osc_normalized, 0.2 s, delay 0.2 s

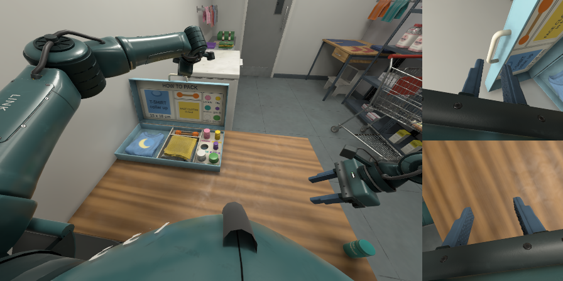R 349 -273 145, 13 51 -85, 97 -26 0, 62. L 727 228 343, 66 48 -58, -67 0 -75, 28. Base. Head 8 45. Camera 110 11 552, 70 10 -71, 14 -99 0

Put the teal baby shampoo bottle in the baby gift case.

[-0.150, -0.170, -0.022, -0.001, 0.010, -0.027, -0.20, 0.000, 0.000, 0.000, 0.000, 0.000, 0.000, 0.49, 0.000, 0.000, 0.000, 0.000, 0.000]
